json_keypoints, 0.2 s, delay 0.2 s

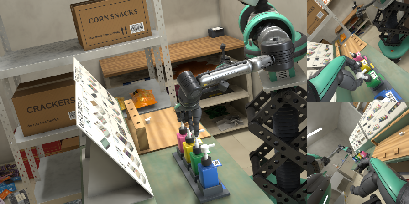R 197 -5 183, -59 80 -1, 80 59 -1, 51, tips 15 14 124, 24 80 126, 6 80 125, -10 40 66, -21 39 60. L 333 606 191, 2 0 -100, -24 97 -1, 16, tips 15 -32 124, 23 -62 125, 6 -64 125, -10 -42 56, -22 -42 51. Base. Camera 200 1676 707, 22 -91 -34, -97 -17 -17
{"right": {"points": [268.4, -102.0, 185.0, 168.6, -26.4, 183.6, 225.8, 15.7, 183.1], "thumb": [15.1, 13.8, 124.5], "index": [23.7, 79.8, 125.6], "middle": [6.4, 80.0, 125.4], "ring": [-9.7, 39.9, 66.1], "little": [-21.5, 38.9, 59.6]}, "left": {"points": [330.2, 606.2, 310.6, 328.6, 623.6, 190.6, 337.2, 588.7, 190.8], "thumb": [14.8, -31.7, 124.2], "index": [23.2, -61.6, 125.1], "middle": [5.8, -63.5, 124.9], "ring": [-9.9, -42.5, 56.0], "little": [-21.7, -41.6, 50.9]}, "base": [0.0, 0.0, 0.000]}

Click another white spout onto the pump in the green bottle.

{"right": {"points": [268.4, -102.1, 184.9, 168.7, -26.5, 183.5, 225.8, 15.6, 183.1], "thumb": [15.4, 13.4, 124.5], "index": [23.7, 80.0, 125.6], "middle": [5.9, 79.4, 125.4], "ring": [-9.7, 40.0, 66.1], "little": [-21.4, 39.2, 59.8]}, "left": {"points": [333.5, 605.6, 304.7, 332.6, 614.5, 184.6, 337.0, 593.9, 184.8], "thumb": [15.8, -44.7, 120.1], "index": [22.2, -54.7, 123.1], "middle": [5.8, -56.5, 122.9], "ring": [-10.2, -41.9, 56.3], "little": [-21.0, -40.8, 51.3]}, "base": [0.0, 0.2, 0.000]}
